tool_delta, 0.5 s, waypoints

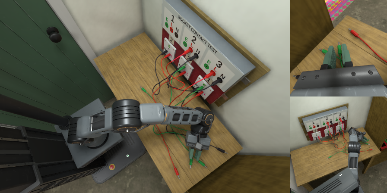R 173 718 -18, -17 50 -85, -98 -1 20, 19. Base. Camera 1541, -7 93 36, 100 7 0

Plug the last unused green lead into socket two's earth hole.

R480498536500500500504 B500500500
